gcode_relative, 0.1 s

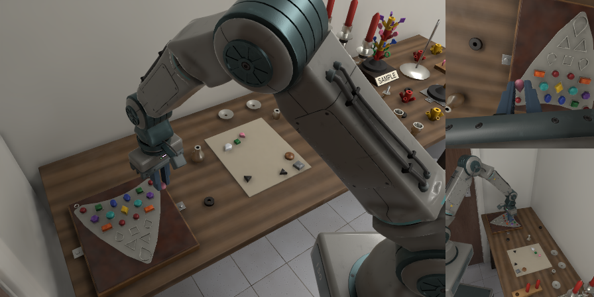R 495 -293 103, 0 1 -100, 73 68 0, 14. Base. Camera 381 229 746, -4 -70 -71, -100 3 2

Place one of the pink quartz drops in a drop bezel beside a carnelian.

G91 G1 X16.0 Y17.0 Z-4.5 A0.0 B0.1 C-3.4 S0.0
